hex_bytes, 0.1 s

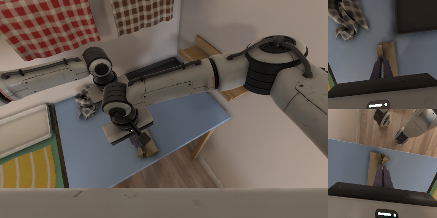R -96 507 193, 1 100 0, -86 1 -51, 2. L -179 508 328, -1 100 3, 86 -1 52, 7. Base. Head 0 56. Camera 573, 0 83 56, 100 0 0

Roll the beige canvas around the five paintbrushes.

8057C27FE81A7EC81CFFF7F98407FD800800800F35800800800800800
